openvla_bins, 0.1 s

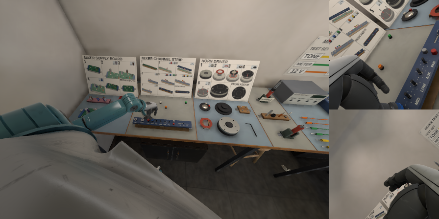R 478 60 199, -82 -50 29, 57 -64 51, 96, tips 15 -12 123, 21 106 124, 4 106 125. L -72 40 693, 6 68 73, -55 64 -54, 11, tips 15 -29 124, 16 -65 125, 7 -44 74. Base. Head 35 50. Camera 640, 0 -64 -77

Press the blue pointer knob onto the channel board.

128 128 128 128 128 128 255 128 128 128 128 128 128 128 128 128 128 129 130 128 128 128 28 128 128 128 128 128 128 128 128 128 128 128 128 128 128
